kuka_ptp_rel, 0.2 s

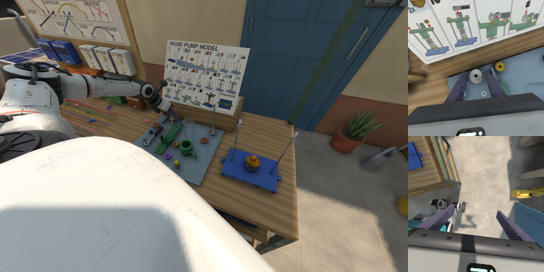R joints 144 74 -110 109 -65 116 -141, 337 -381 367, 0 0 -100, 0 -100 0, 128. L joints 81 88 -106 79 93 -35 4, 468 645 49, 49 11 -87, 21 -98 0, 52. Torso joints 364. Base. Head 45 46. Camera 127 57 555, 50 49 -71, 70 -71 0

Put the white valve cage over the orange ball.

L: PTP_REL {A1 -0.34, A2 -0.61, A3 -0.17, A4 -0.84, A5 0.64, A6 0.47, A7 -0.47}
